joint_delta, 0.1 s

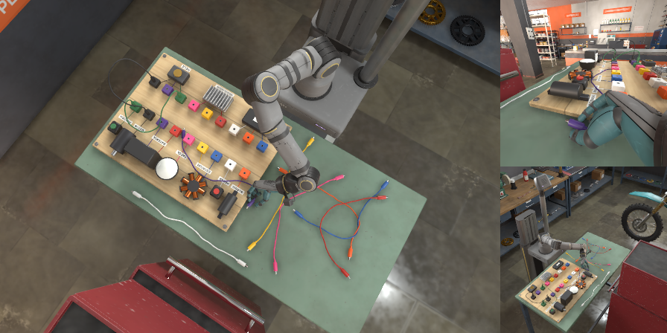R joints 27 67 64 109 61 -96 13, 540 51 1, 71 -5 -70, -6 -100 1, 9, tips 13 23 104, 13 53 105, 5 36 63. Torso joints 531. Base. Camera 685 124 1159, -20 -12 -97, -53 85 0

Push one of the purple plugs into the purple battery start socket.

R489504500492505497501502t500500500i499504501m500500500 B500500500
